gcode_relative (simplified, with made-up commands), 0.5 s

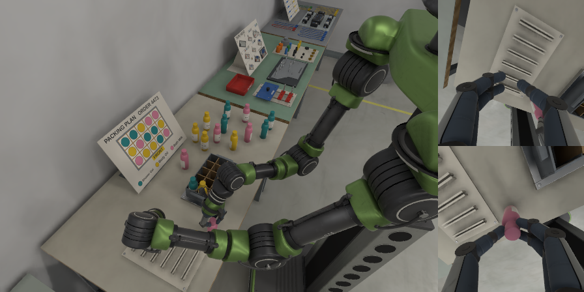R 479 111 117, 0 -1 -100, -63 -78 0, 15, tips 0 -16 144, 12 16 146, -12 16 146. L 639 244 170, 0 -1 -100, 6 -100 1, 19, tips 0 19 145, 12 -17 147, -12 -18 147. Base. Camera 411 588 1018, 9 -70 -71, -98 -17 4

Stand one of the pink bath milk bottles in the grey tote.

T1 G91 G1 X5.0 Y-32.3 Z64.3 A-0.1 B0.2 C-2.4 S0.3
T1 M100 (index) 0.0 -1.4 -0.3
T1 M100 (middle) 0.0 -1.0 -0.4
